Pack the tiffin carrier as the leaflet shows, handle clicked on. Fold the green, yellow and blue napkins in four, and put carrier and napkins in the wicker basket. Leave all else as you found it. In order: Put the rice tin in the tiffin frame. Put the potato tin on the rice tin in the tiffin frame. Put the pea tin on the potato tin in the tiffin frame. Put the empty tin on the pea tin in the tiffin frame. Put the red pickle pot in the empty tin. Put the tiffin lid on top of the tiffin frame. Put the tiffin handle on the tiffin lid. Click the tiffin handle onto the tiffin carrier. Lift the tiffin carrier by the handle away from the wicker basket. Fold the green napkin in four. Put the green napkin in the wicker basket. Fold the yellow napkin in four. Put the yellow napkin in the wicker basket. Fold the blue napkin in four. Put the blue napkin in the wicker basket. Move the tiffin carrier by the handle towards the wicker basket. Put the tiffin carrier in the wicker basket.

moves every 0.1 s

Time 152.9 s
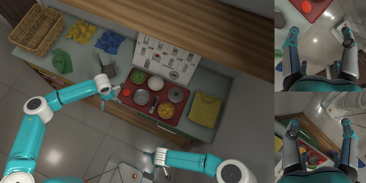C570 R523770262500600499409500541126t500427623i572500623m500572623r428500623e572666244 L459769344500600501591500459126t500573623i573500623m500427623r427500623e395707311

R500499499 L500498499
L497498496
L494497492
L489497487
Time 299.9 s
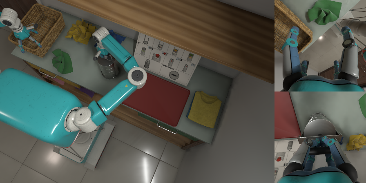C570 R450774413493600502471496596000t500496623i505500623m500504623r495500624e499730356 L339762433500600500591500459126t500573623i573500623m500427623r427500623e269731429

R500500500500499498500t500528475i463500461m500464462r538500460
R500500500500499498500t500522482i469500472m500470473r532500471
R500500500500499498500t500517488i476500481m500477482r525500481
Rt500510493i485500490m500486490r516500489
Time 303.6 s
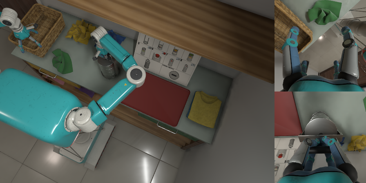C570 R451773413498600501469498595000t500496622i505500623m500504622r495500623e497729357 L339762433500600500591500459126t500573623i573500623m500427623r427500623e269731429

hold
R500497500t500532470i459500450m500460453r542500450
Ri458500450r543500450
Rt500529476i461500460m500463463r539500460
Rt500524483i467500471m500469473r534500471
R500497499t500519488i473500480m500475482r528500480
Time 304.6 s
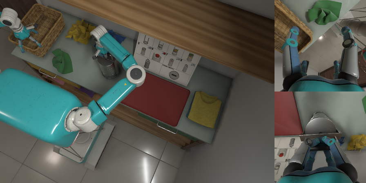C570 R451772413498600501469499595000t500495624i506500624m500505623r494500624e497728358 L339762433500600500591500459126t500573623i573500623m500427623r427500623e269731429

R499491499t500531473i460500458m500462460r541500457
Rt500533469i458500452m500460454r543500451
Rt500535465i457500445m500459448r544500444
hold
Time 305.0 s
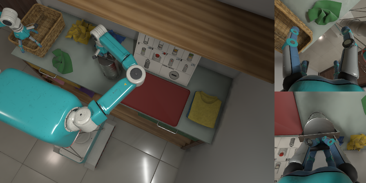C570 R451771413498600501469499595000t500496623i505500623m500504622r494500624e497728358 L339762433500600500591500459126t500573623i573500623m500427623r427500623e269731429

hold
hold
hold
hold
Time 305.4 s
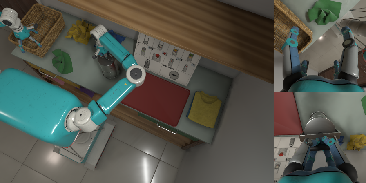C570 R451771414498600501469498595000t500496623i505500623m500504622r494500624e497728358 L339762433500600500591500459126t500573623i573500623m500427623r427500623e269731429

R499493498
R500490498
R500487498
R500482497500500499500
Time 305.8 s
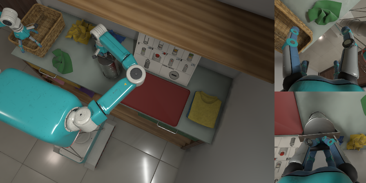C570 R451769413498600501469498595000t500496623i505500623m500504622r494500624e497727357 L339762433500600500591500459126t500573623i573500623m500427623r427500623e269731429

R501479496
R503480496499500498500
R506483494
R510485492m500459449
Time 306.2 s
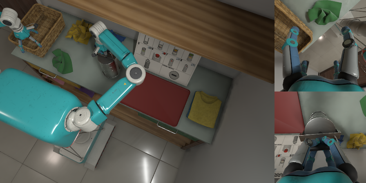C570 R453763412500600500468500595000t500496623i505500623m500504622r494500624e497724357 L339762433500600500591500459126t500573623i573500623m500427623r427500623e269731429

R515489489
R519493486
R521495485
R522495485
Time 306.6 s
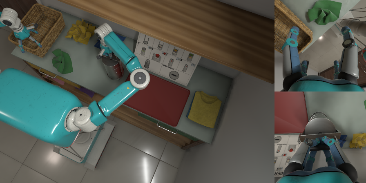C570 R461761407500600500468500595000t500496623i505500623m500504622r494500624e503723350 L339762433500600500591500459126t500573623i573500623m500427623r427500623e269731429

R522495484
R522495484
R521494485
R521495486
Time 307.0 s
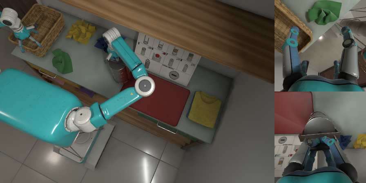C570 R471761401500600500469500595000t500496623i505500623m500504622r494500624e508724341 L339762433500600500591500459126t500573623i573500623m500427623r427500623e269731429

R521495485
R522495485t500535465
R522494485
R522494485
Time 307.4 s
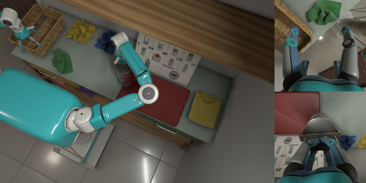C570 R480761395500600500468500595000t500496623i505500623m500504622r494500624e512724331 L339762433500600500591500459126t500573623i573500623m500427623r427500623e269731429

R521495485e506495479
R521495485e506495477
R521495485e505497479
R522495485e504498480
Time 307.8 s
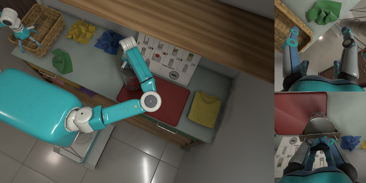C570 R490761389500600500468500595000t500496623i505500623m500504622r494500624e514723322 L339762433500600500591500459126t500573623i573500623m500427623r427500623e269730429

R522495485e503497481
R522494485e503497479
R522494485e502496480
R521495485e501496482
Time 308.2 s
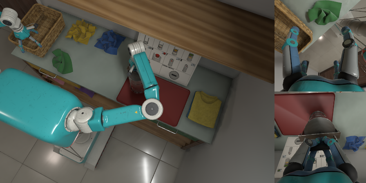C570 R500761382500600501468499595000t500496623i505500623m500504622r494500624e516722313 L339762433500600500591500459126t500573623i573500623m500427623r427500623e269731429

R521495485e501497481
R521494486e500495483
R522494485
R521495485
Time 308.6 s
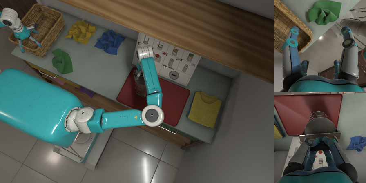C570 R510761376500600500468499595000t500496623i505500623m500504622r494500624e516720305 L339762433500600500591500459126t500573623i573500623m500427623r427500623e269731429

R521495485
R522495485499500499500
R521494485t500535464
R521494485m500459450
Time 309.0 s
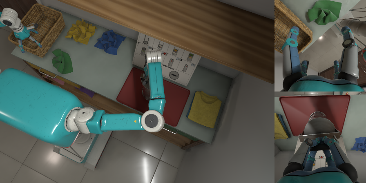C570 R519761370500600500468500595000t500496623i505500623m500504622r494500624e515719299 L339762433500600500591500459126t500573623i573500623m500427623r427500623e269731429

R521494485
R522495485
R521495485
R521495486
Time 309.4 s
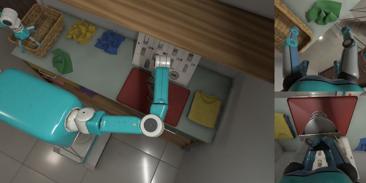C570 R529761364500600500468500595000t500496623i505500623m500504622r494500624e514718294 L339762433500600500591500459126t500573623i573500623m500427623r427500623e269731429

R522494485
R521494485
R521494485
R521495485
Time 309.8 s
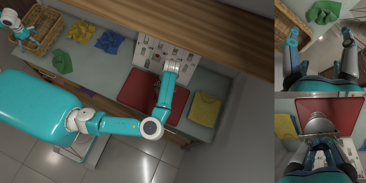C570 R539761358500600500468500595000t500496623i505500623m500504622r494500624e514717291 L339762433500600500591500459126t500573623i573500623m500427623r427500623e269731429

R519495486
R517495488
R515496489
R511498491
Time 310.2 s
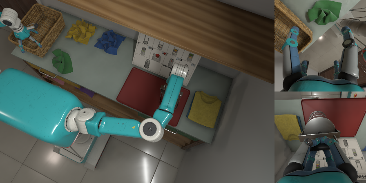C570 R547762353500600500468500595000t500496623i505500623m500504622r494500624e513717289 L339762433500600500591500459126t500573623i573500623m500427623r427500623e269731429

R506501494
R502503497
R500503499
R499503499
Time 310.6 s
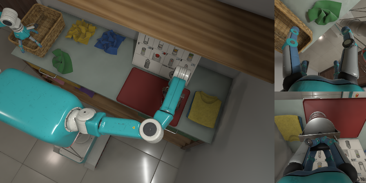C570 R549765352500600500468500595000t500496623i505500623m500504622r494500624e513718289 L339762433500600500591500459126t500573623i573500623m500427623r427500623e269731429

R498502499
R498499499
R499496499
hold
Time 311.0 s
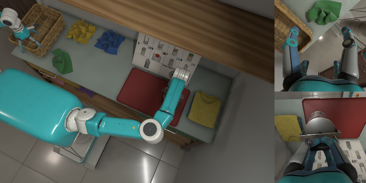C570 R549767352500600500468500595000t500496623i505500623m500504622r494500624e513718288 L339762433500600500591500459126t500573623i573500623m500427623r427500623e269731429

R499495499
hold
hold
hold
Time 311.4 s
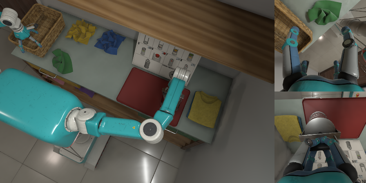C570 R549767352500600500468500595000t500496623i505500623m500504622r494500624e513718288 L339762433500600500591500459126t500573623i573500623m500427623r427500623e269731429

R498494499
R497493499
hold
hold
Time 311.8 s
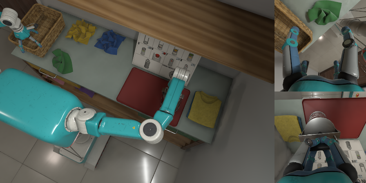C570 R549767352500600500468500595000t500496623i505500623m500504622r494500624e513718288 L339762433500600500591500459126t500573623i573500623m500427623r427500623e269731429

hold
hold
hold
hold
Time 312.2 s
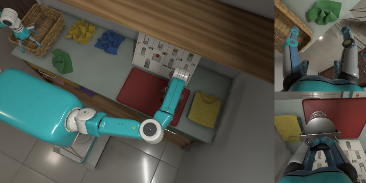C570 R549767352500600500468500595000t500496623i505500623m500504622r494500624e513718288 L339762433500600500591500459126t500573623i573500623m500427623r427500623e269731429

hold
Rr543499445
hold
R499495499
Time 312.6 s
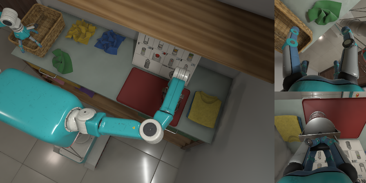C570 R549767352500600500468500595000t500496623i505500623m500504622r494500624e513718288 L339762433500600500591500459126t500573623i573500623m500427623r427500623e269731429

R499496499
R499498499
R499500499
R498501499
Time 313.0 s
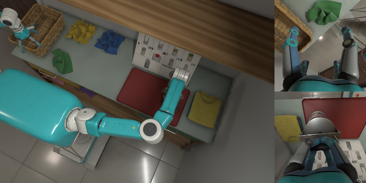C570 R549768352500600500468500595000t500496623i505500623m500504622r494500624e513718288 L339762433500600500591500459126t500573623i573500623m500427623r427500623e269731429

R498501499
R499501499
R499502499
R499504499
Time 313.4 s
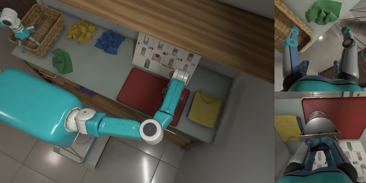C570 R549770352501600500469500595000t500496623i505500623m500504622r494500624e513719288 L339762433500600500591500459126t500573623i573500623m500427623r427500623e269731429

R499505499
R499504500m500459448
R499502500
R499501500t500534466r543500444
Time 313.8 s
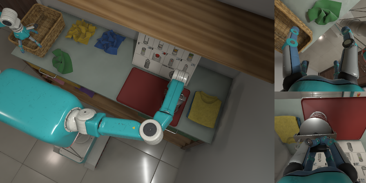C570 R549772351500600500469500595000t500496623i506500623m500504622r494500624e513719288 L338762433500600500591500459126t500573623i573500623m500427623r427500623e269731429

R500503500
hold
hold
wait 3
R500499500t500531471i460500453m500461455r541500452
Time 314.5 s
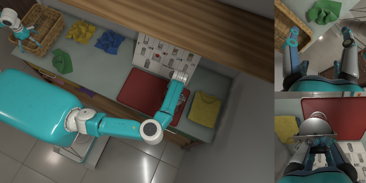C570 R549773352500600500468500595000t500496623i506500623m500504622r494500624e513719288 L339762433500600500591500459126t500573623i573500623m500427623r427500623e269731429

Rt500526478i464500464m500466466r537500463
R500499499t500521484i470500475m500472476r530500474
R500499499t500515489i478500483m500480484r523500483
Rt500508494i488500491m500489492r513500491
Rt500503497i495500496m500496497r506500496
Rt500498499i500500499m500501499r500500498
Rt500485500i513500501m500514501r487500500
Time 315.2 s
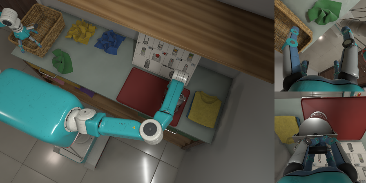C570 R549773352500600500468500595001t500493623i509500624m500507622r491500624e513720288 L339762433500600500591500459126t500573623i573500623m500427623r427500623e269731429

Rt500476500i523500501m500524501r477500500
Rt500477500i523500500m500524501r477500500
Rm500517500
Ri508500499r492500500
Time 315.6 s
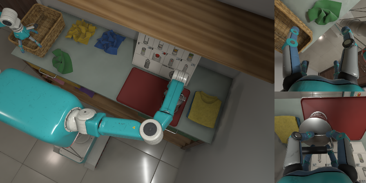C570 R549773352500600500468500595047t500469623i530500624m500530623r470500624e513720288 L339762433500600500591500459126t500573623i573500623m500427623r427500623e269731429

Rt500499500i503500500m500503500
Ri500500499r500500499
Ri499500500r501500500
Rm500499500
Rt500501500
Ri499500500r501500500
Rm500499500
R500495499
R500490499
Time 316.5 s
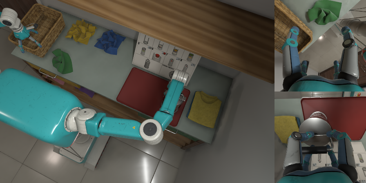C570 R549773352500600500468500595047t500470623i530500623m500530623r470500624e513719288 L339762433500600500591500459126t500573623i573500623m500427623r427500623e269731429

R500483500
R499478499
R499476499
R500476499
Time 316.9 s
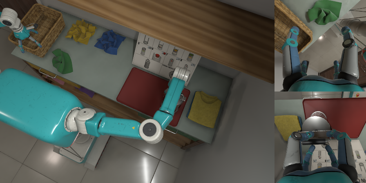C570 R549765351501600500468500595047t500470623i530500623m500530623r470500624e513718288 L339762433500600500591500459126t500573623i573500623m500427623r427500623e269731429

R500480500
R499485500
R499491499
hold
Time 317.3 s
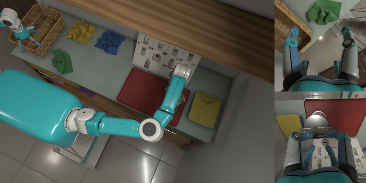C570 R549759352500600500468500595047t500470623i530500623m500530623r470500624e513717289 L339762433500600500591500459126t500573623i573500623m500427623r427500623e269731429

hold
hold
R494499502t500504501i494500500m500495500r506500500
R486499505
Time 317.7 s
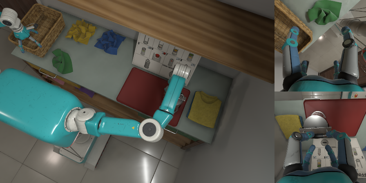C570 R547758352501600500468500595043t500471623i528500623m500528623r472500624e513717289 L339762433500600500591500459126t500573623i573500623m500427623r427500623e269731429

R478499508t500504500m500495500r506500500
R471499511i498500499m500499499r502500499
R463499514500499501500t500509497i487500495m500488496r513500495e499496501
R457499517t500503500i498500500m500497500r502500500
